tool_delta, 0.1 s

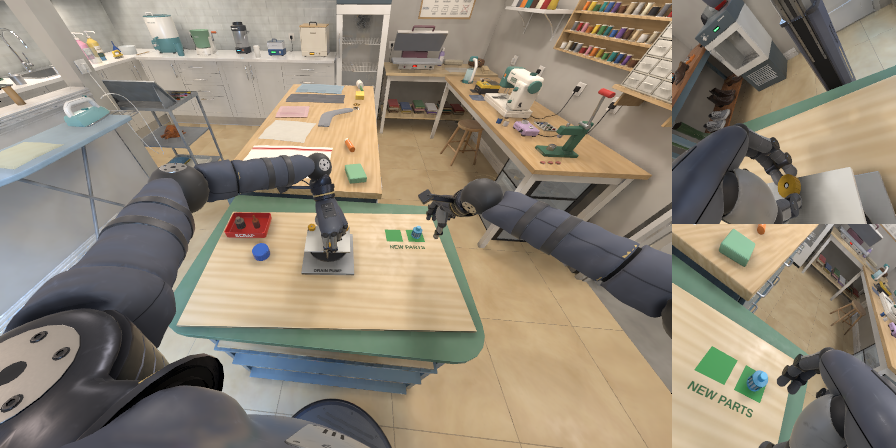R 294 484 465, 0 100 0, 12 0 99, 59, tips 14 9 124, 24 84 126, 6 83 125, -10 40 66, -21 39 59. L -26 514 416, 1 100 0, -33 0 94, 15, tips 16 -32 123, 24 -62 125, 6 -62 124, -10 -41 57, -21 -41 52. Base. Head 22 46. Camera 646, 0 72 70, 100 0 0

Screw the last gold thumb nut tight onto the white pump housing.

R500499499500500500499t500500500i500500500m500501500r500500500l500500500 L500499499499501555486t501479492i498511496m500510496r499499499l500500500 B500500500
